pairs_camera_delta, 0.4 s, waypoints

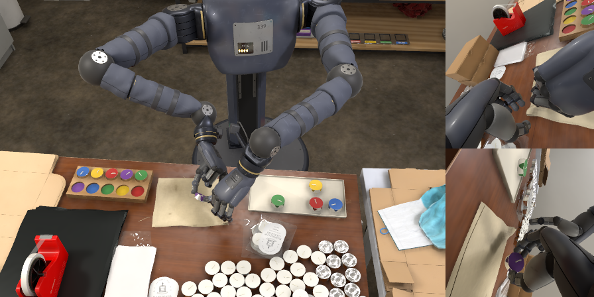R -56 123 1189, -47 88 0, 79 42 -44, 31, tips 15 24 124, 24 70 126, 6 69 125, -10 43 56, -22 42 51. L 15 150 1145, 6 65 76, 83 -45 32, 26, tips 15 -26 124, 21 -68 125, 4 -67 125, -13 -68 122, -28 -70 109. Base. Camera 1032, -5 -65 -76

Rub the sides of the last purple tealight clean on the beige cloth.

R: position x=-7 y=+6 z=+6 rotation rx=-1.6 ry=-1.7 rz=+1.0 grip=-15 thumb thumb_x=+1 thumb_y=+8 thumb_z=-2 index index_x=-1 index_y=-5 index_z=-1 middle middle_x=+0 middle_y=-4 middle_z=-1 ring ring_x=+0 ring_y=-1 ring_z=+0 little little_x=+0 little_y=+0 little_z=-1 | L: position x=-23 y=+34 z=+40 rotation rx=-0.4 ry=+0.1 rz=+0.5 grip=+1 thumb thumb_x=+0 thumb_y=+0 thumb_z=+0 index index_x=+0 index_y=+0 index_z=+0 middle middle_x=+0 middle_y=-1 middle_z=+0 ring ring_x=+0 ring_y=+0 ring_z=+0 little little_x=+0 little_y=+0 little_z=+0 | base forward=+0 left=+0 turn_left=+0.0
